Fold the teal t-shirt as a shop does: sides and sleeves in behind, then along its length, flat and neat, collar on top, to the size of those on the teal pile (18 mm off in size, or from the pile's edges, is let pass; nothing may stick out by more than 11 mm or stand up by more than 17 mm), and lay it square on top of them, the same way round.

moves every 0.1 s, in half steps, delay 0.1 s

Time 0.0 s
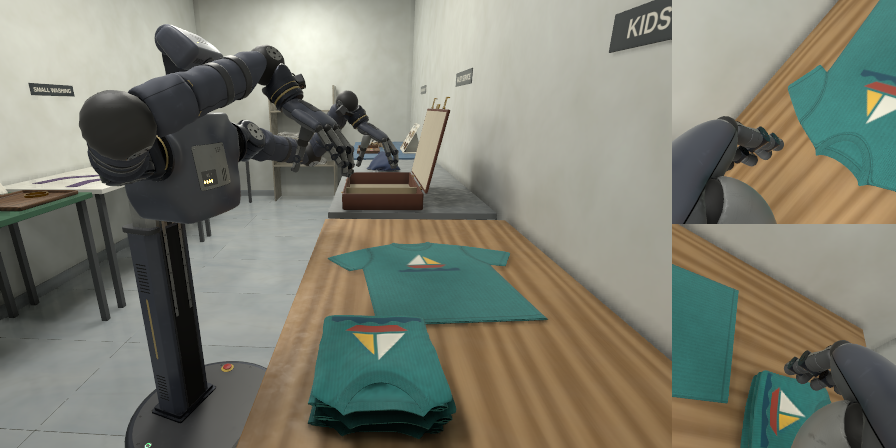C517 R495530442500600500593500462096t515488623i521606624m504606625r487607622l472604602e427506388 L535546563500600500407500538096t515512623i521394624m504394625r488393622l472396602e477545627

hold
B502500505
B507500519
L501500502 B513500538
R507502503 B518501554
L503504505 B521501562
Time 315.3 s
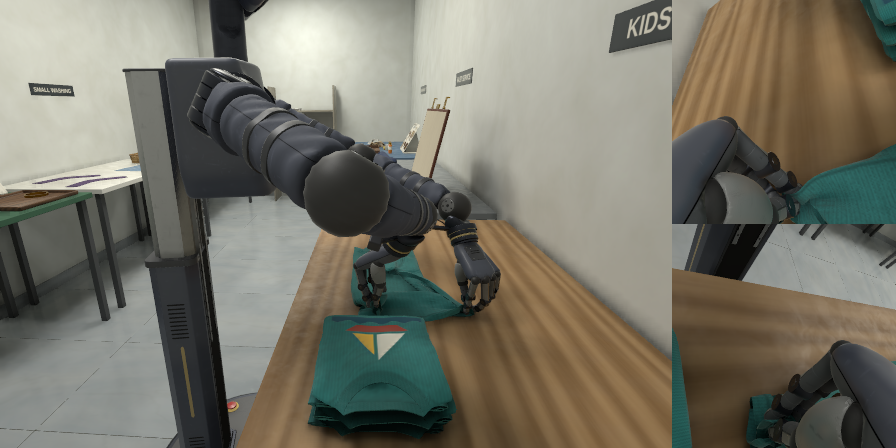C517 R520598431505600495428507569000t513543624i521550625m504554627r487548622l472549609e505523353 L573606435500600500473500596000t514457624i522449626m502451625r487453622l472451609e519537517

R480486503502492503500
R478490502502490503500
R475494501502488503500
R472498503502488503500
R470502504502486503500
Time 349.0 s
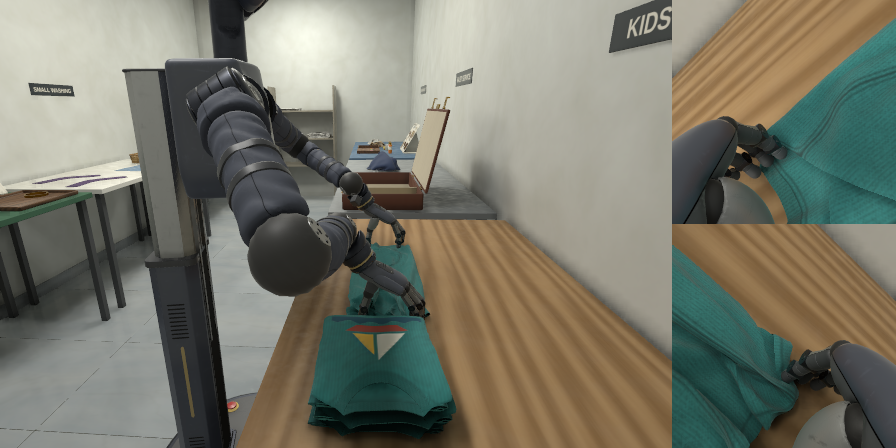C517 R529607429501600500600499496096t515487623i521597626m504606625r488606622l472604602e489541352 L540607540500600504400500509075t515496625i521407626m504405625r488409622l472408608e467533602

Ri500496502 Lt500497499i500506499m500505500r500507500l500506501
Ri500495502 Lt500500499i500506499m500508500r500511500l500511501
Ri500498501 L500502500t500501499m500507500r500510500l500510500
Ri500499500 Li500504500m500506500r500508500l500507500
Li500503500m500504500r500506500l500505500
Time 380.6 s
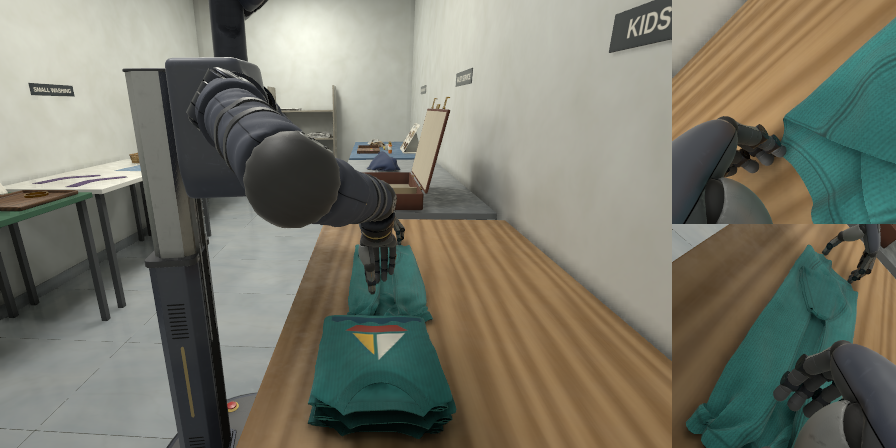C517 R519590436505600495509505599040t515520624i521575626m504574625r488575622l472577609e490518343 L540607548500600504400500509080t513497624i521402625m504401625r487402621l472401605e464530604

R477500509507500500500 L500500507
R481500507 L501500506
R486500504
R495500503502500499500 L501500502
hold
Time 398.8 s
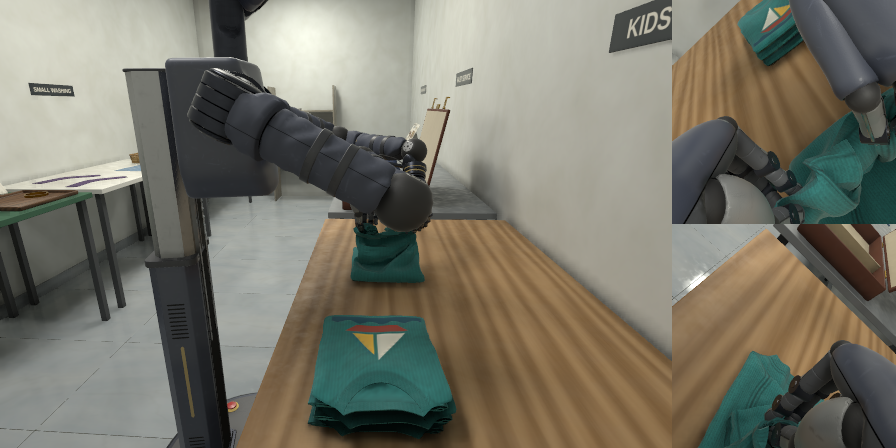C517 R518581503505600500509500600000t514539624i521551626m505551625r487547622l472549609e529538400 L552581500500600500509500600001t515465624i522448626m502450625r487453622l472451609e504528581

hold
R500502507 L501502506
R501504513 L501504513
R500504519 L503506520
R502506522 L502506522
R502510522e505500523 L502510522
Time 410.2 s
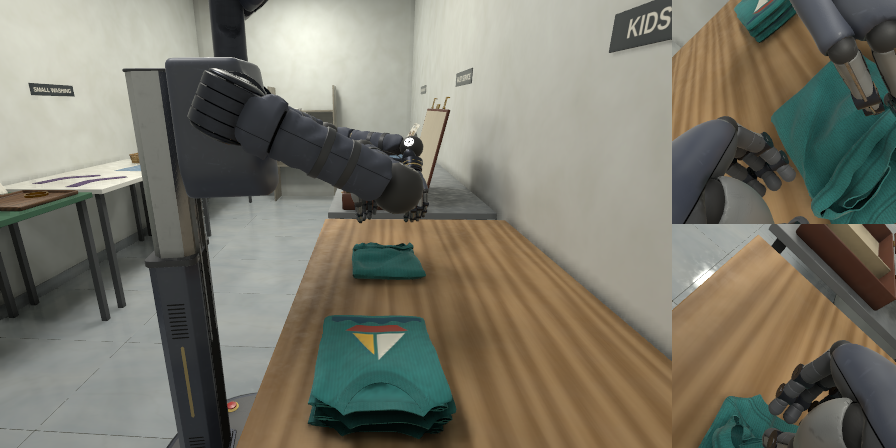C517 R520580523504600493509506599007t515537625i521558626m504560626r488558622l472560610e531537423 L556581530500600500509500600031t515476624i521431625m504430625r488429622l472428609e494525592

R501498452490500503500t500506500i500494500m500495500r500494500l500494499e510486466
R502498450490500503500i500494500m500494500r500495500l500495499
R502500450490500503500t500503499m500494499
R504502449492500502500t500506498i500495498m500498499
R504504449492500502500t501514494i499491496m500498498
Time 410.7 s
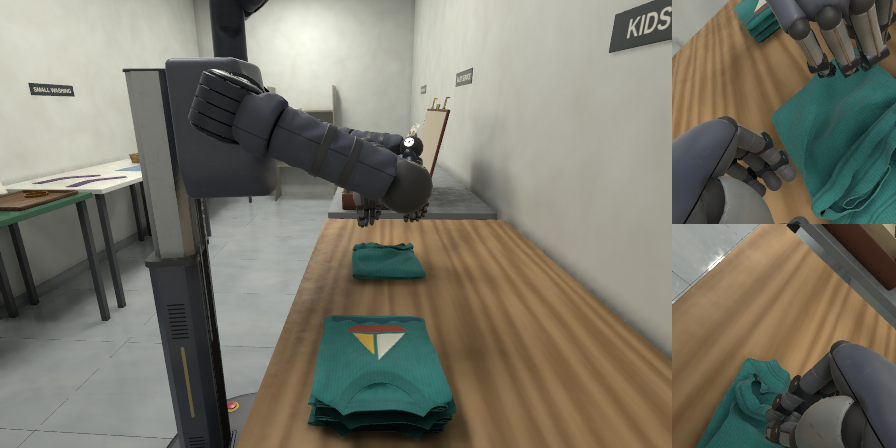C517 R520580511501599486509514599000t515541625i521552626m504552625r488551622l472553609e533535416 L556581530500600500509500600031t515476624i521431625m504430625r488429622l472428609e494525592

R504506449492500502500t502520492i499489495m500497498
R502508450490500503500t502512496i499493498m500498500
R503510451491500501500t502503499i500496499m500500501
R504510456491500501500t501502499i500496499
R504510460492502502500t501502499
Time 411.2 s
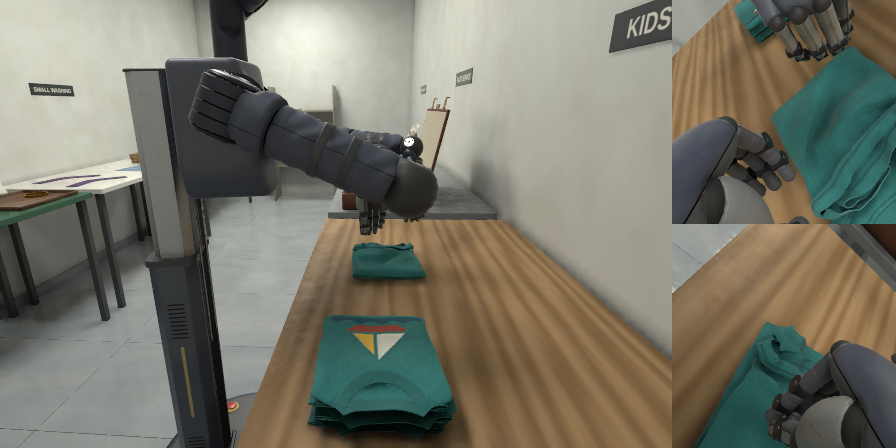C517 R521582496499598478509522597000t514543624i521552626m504552625r488551622l472553609e532534403 L556581530500600500509500600031t515476624i521431625m504430625r488429622l472428609e494525592

R503510463495500503500
R504510467494500501500
R503506475
R502502487
hold
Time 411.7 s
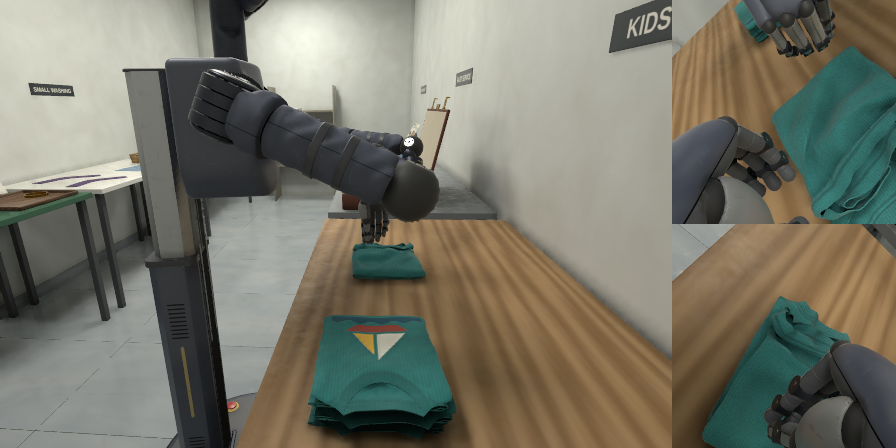C517 R522584488498597475509526596000t514543624i521552626m504552625r488551622l472553609e531533398 L556581530500600500509500600031t515476624i521431625m504430625r488429622l472428609e494525592

R500500500i500497499
hold
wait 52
R500508519
R500516535499500498500
R499520545
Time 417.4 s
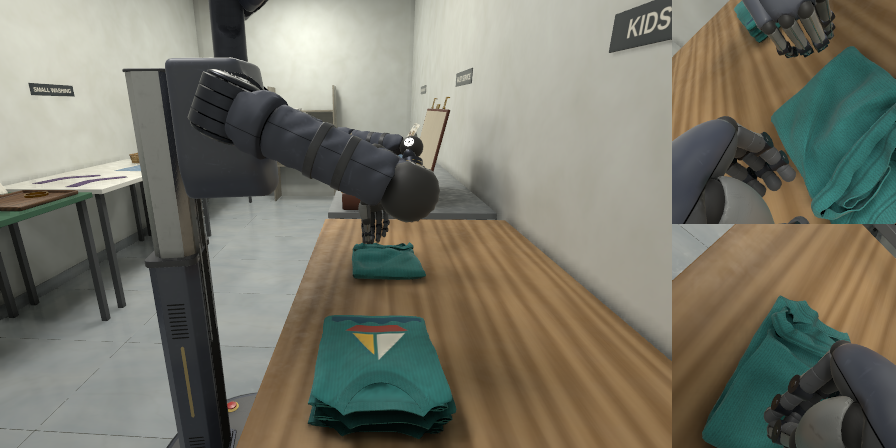C517 R522585489498597475509526596000t514543624i522552626m504552625r488551622l472553609e531534399 L556581530500600500509500600031t515476624i521431625m504430625r488429622l472428609e494525592

R499518545e505504546
R501518544501498497500
R503518543
R500518542501500497500
R500518542501500497500
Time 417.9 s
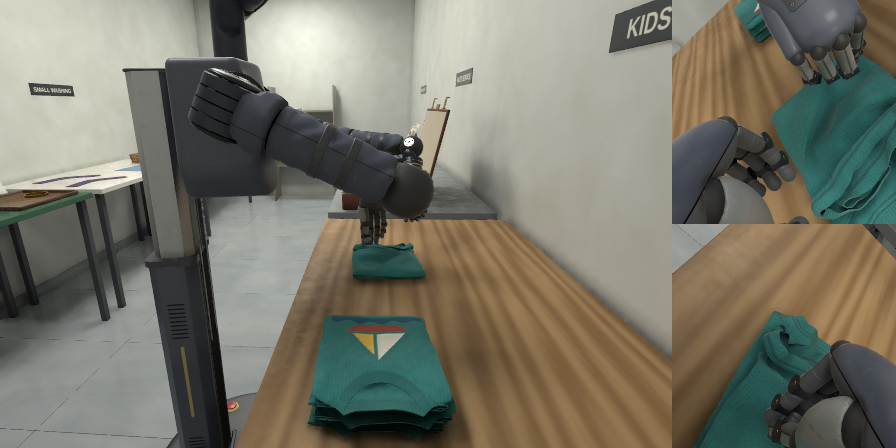C517 R523590502500597474509526596000t514543624i522552626m504552625r488551622l472553609e532536414 L556581530500600500509500600031t515476624i521431625m504430625r488429622l472428609e494525592

R499518533
R499518522
R499520514501500497500
R501520513
R499518514
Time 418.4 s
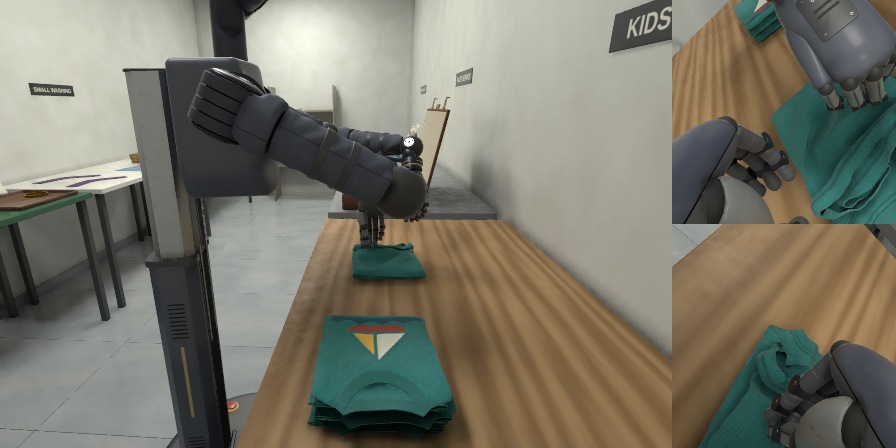C517 R523596510502597474509526596000t514543624i522552626m504552625r488551622l472553609e530539420 L556581530500600500509500600031t515476624i521431625m504430625r488429622l472428609e494525592

R500518516
R500520516499498498500t501510497i499494498m500499499r500496500l501496500
R499518514t503524490i498487494m501495497
R498514513t505536481i497480490m501492495
R500510512t506535480i497479489m501492495l500499500
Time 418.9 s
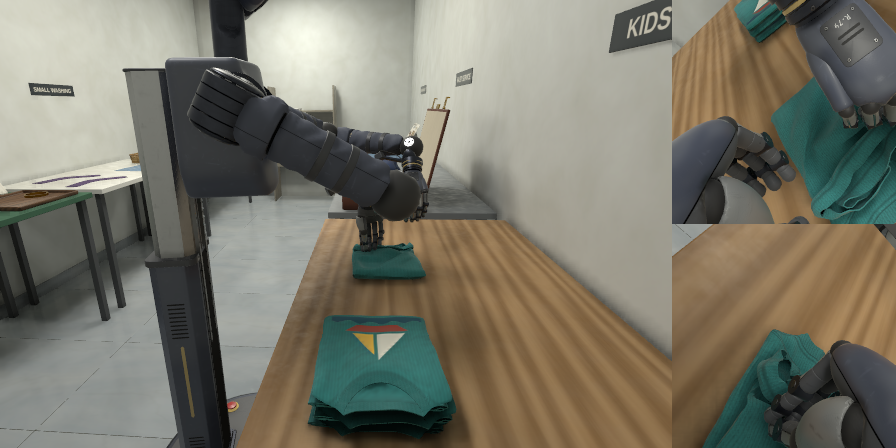C517 R523600513503596473508526596000t514545624i522551626m504552625r487548622l472550609e529541424 L556581530500600500509500600031t515476624i521431625m504430625r488429622l472428609e494525592

R501508513t506532481
R503508512
R500506512i497480490
R501502513
R501500513
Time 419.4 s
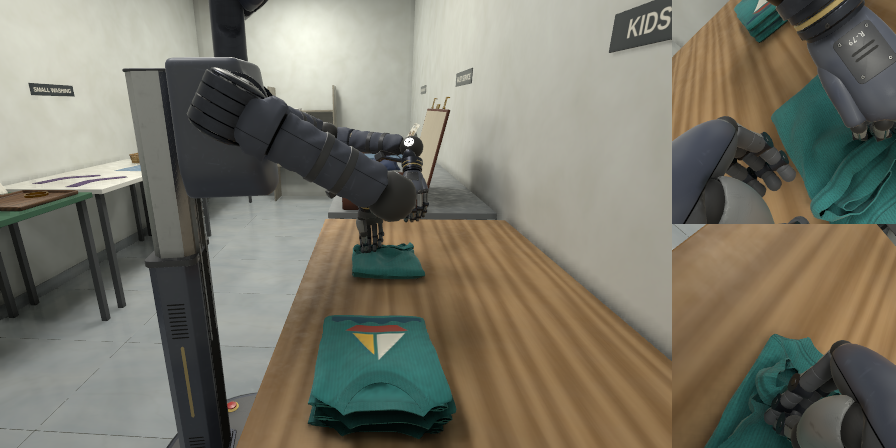C517 R523602517503596474508526596000t513550622i522551625m504553625r488547622l472549609e528542428 L556581530500600500509500600031t515476624i521431625m504430625r488429622l472428609e494525592

R501500513
R501500513
R501500513
R501500513
R501502513
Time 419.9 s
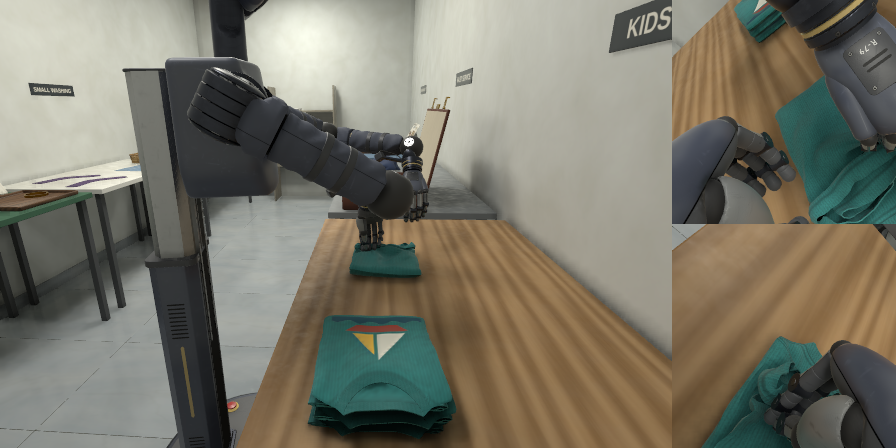C517 R523603521503596474508526596000t513550622i522551625m504553625r488547622l472549609e527542431 L556581530500600500509500600031t515476624i521431625m504430625r488429622l472428609e494525592

R500502516
R501500513
R501500506
R499500503
hold
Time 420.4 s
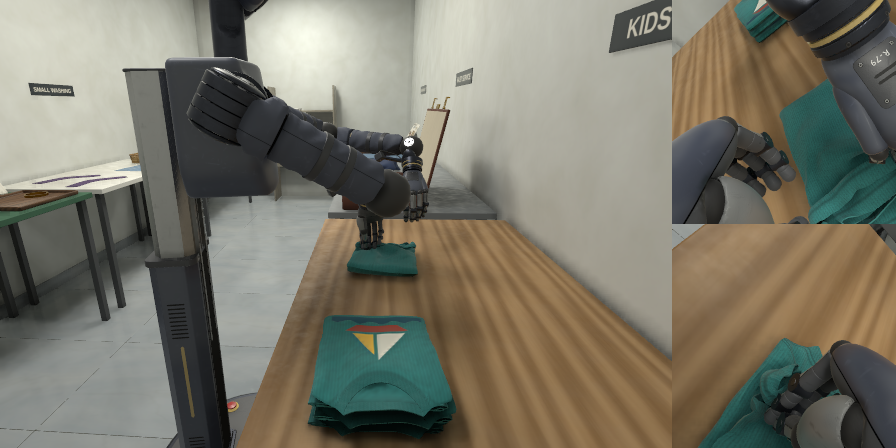C517 R524603524503596474508526596000t513550622i522551625m504553625r488547622l472549609e527542434 L556581530500600500509500600031t515476624i521431625m504430625r488429622l472428609e494525592

R500500500
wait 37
R499490498503500501500
R500480496504502500500
R500476496505502501500
R501478495505500501500
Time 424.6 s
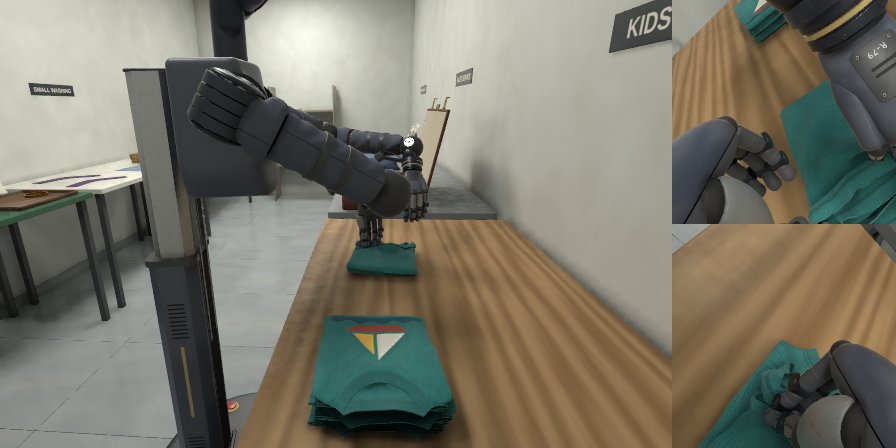C517 R524600523503597476509524597000t513550622i522551625m504553625r488547622l472549609e528541432 L556581530500600500509500600031t515476624i521431625m504430625r488429622l472428609e494525592

R500476496
R500476493505500501500
R501482478508500502500e510494463
R499486461512500504500t507529482r500504500l500502500
R499488452514502503500t505522487i498484493m500493497l500504500
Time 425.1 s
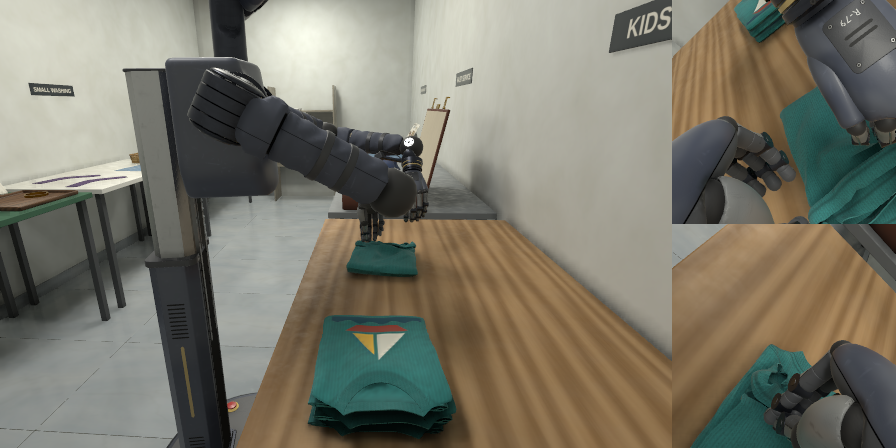C517 R524595520501598482509518598000t513550622i522551625m504553625r488547622l472549609e530540423 L556581530500600500509500600031t515476624i521431625m504430625r488429622l472428609e494525592

R499488452514502503500t503514492i499489496m499495498
R499488452514500503500t502506496i501493497m499498499
R500490453514500503500t502498499i503497499m500500501
R499502456514500503500t501497500i500499500m500501501
R499512461512500504500t501498500
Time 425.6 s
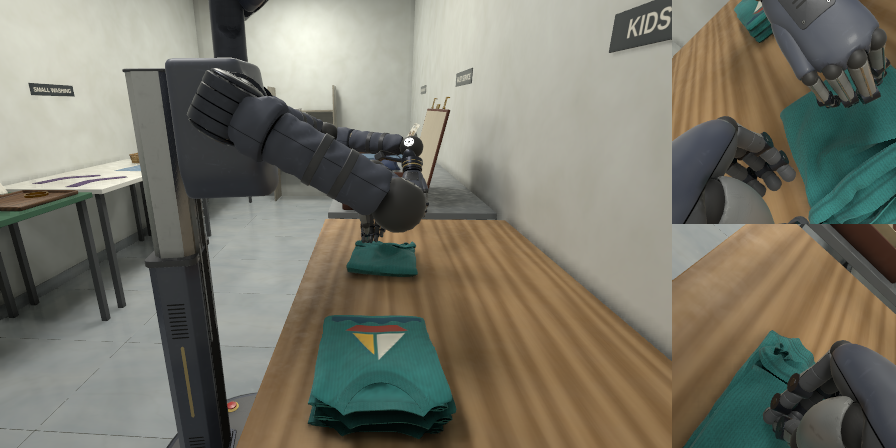C517 R523592509499600494509506599000t513547622i523551626m503553625r488551622l472553609e528542408 L556581530500600500509500600031t515476624i521431625m504430625r488429622l472428609e494525592

R500514462512500504500i500499500
R500516462514500503500
R500516462514500503500m501499500
R499516463512500504500i500499500
R498514478t501501500m501499499
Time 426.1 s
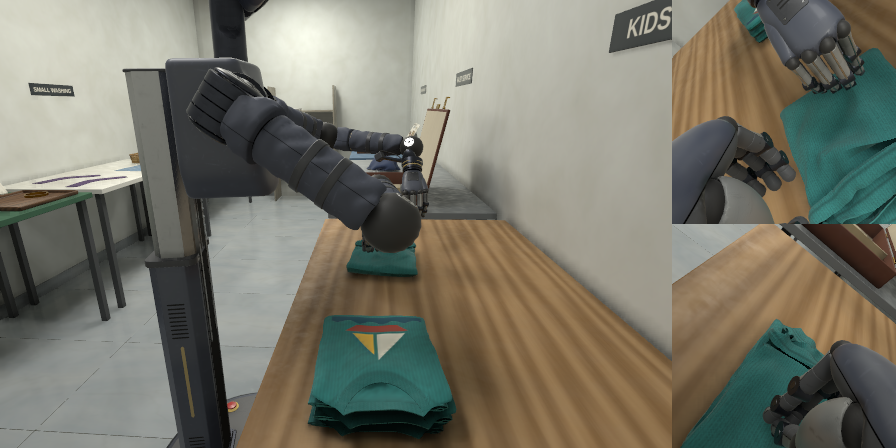C517 R523596498495600507509493599000t513545622i523551626m503554626r488551622l472553609e522545390 L556581530500600500509500600031t515476624i521431625m504430625r488429622l472428609e494525592

R499516491
R500516500m500499499
R500516500i499499500
R500514500
R501514497t501502500
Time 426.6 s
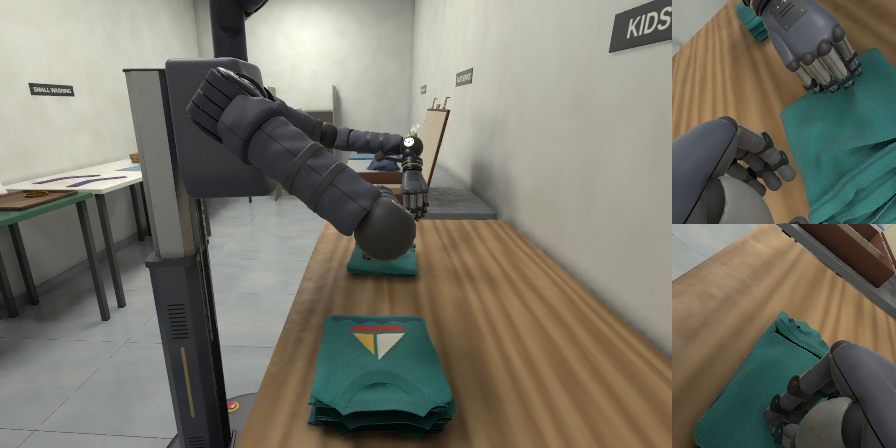C517 R523600496494599509509492599000t513545622i523551626m503554626r488551622l472553609e520546389 L556581530500600500509500600031t515476624i521431625m504430625r488429622l472428609e494525592

R499514498
R499514498t502508498i499496499m501497499r500496500l500496500
R500508500t504522491i498488495m501493497
Rt506533482i498481490m501490494
Rt507532482i497481490m501489494
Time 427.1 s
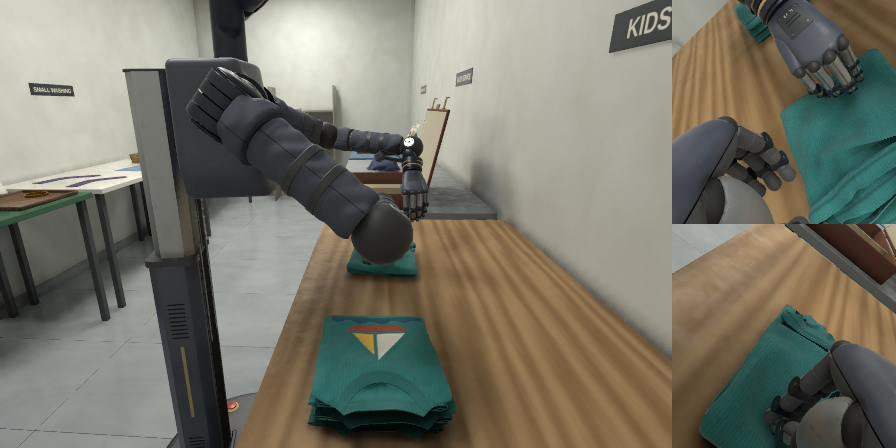C517 R523603496494599509509492599000t512547622i522550626m504554626r487548622l472550609e519547389 L556581530500600500509500600031t515476624i521431625m504430625r488429622l472428609e494525592

Rt508530483
hold
Rt508528484 L496500500t500496500i500503500m500505500r500505500l500505500
R500502500 L488500503501500502500
L478500506m500505500r500505500l500505500
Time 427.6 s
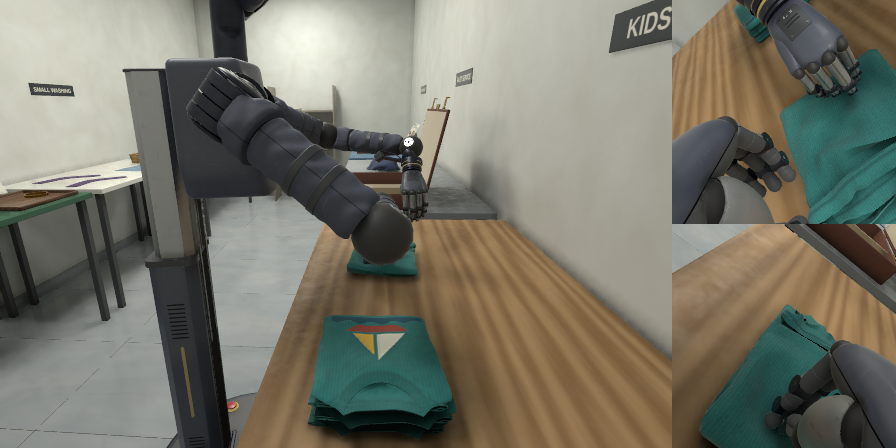C517 R523603496494599509509492599000t512552621i521547624m504556626r488547622l472549609e519547389 L555581530500600500509500600025t515473624i521433625m504434625r488433622l472432609e493525592

R498504501 L469502507499500503500t500497500i500503500m500505500r500505500l500505500
R498504501 L466504506499500503500t500497500m500505500r500505500l500505500
R500504500 L464506506500500504500i500503500m500505500r500505500l500505500
R500504500 L461508505500500504500t500497500i500503500m500505500r500505500l500505500e477492516
R499504498 L460510503500500504500t500497500m500505500r500505500l501505500
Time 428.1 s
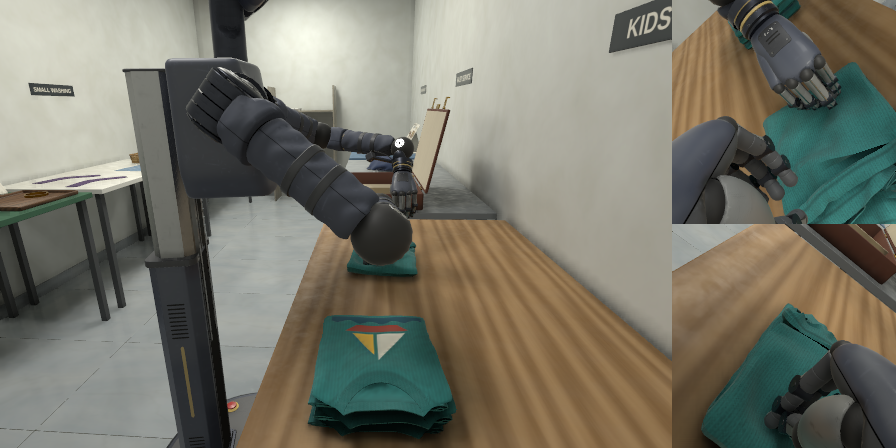C517 R523604496494599509509492599000t512552621i521548624m504556626r488547622l472549609e519548389 L546582532497600500509500600015t515469624i521437625m504441625r488440622l472439609e487524596

L459510502500500504500t500497500i500503500m500505500r500506500l501505500
L461512501500500504500t500497500i500503500m500505500r500506500l500505500
L462514500500500504500t499496500m500505500r500505500l500505500
L463520497i500503501m500504500l500503500
L464522494500500504500t500496501i500503501
